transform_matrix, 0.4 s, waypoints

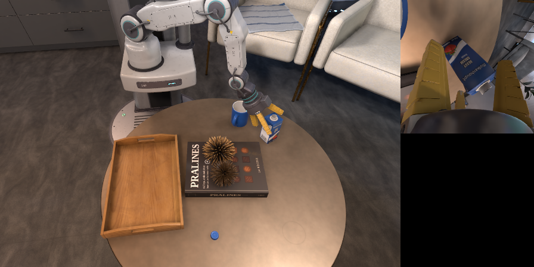R 333 490 513, 31 56 -77, -39 81 43, 101. Camera 998 127 1258, -66 7 -75, 12 99 -1
matrix: -0.866 -0.388 0.314 0.333 -0.162 0.813 0.559 0.490 -0.472 0.434 -0.767 0.513; gripper: 0.101

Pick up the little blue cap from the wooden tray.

matrix: -0.810 -0.482 0.334 0.341 -0.246 0.796 0.553 0.469 -0.533 0.365 -0.763 0.600
